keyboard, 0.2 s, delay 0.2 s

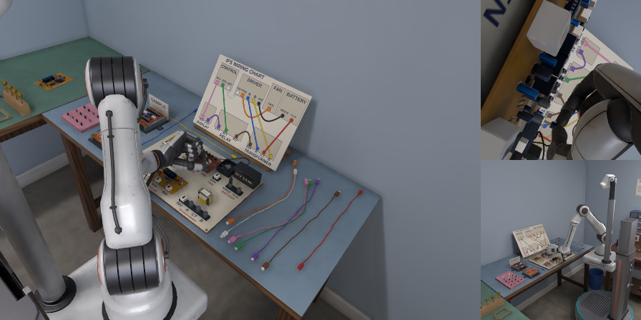R -24 830 917, 96 26 10, -11 4 99, 0, tips 26 53 155, 26 75 157, 9 64 89, -15 61 80, -31 59 72. Base. Camera 1719, 7 66 74, 99 -11 0

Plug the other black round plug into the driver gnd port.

> f1 thumb 0 0 1 index 1 -1 -2
